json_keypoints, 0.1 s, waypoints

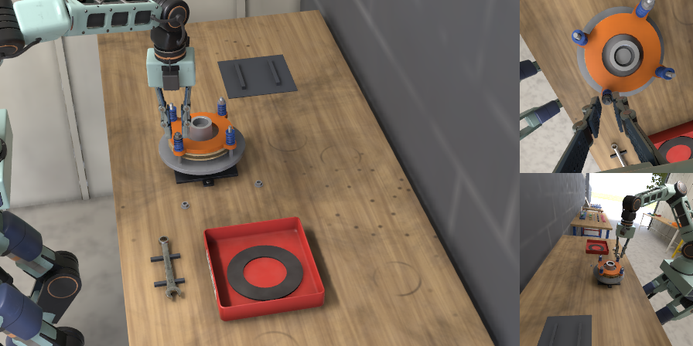R 469 -56 145, 0 1 -100, 99 -15 0, 22. Base. Camera 363 -1563 1231, 14 76 -63, 98 -19 -1
{"arm": {"points": [469.0, -57.2, 265.3, 448.3, -53.2, 145.4, 489.6, -59.3, 145.3]}, "base": [0.0, 0.0, 0.000]}

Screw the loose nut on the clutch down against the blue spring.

{"arm": {"points": [469.0, -57.3, 264.9, 448.9, -63.9, 144.9, 488.0, -49.2, 144.9]}, "base": [-0.4, 0.5, 0.000]}
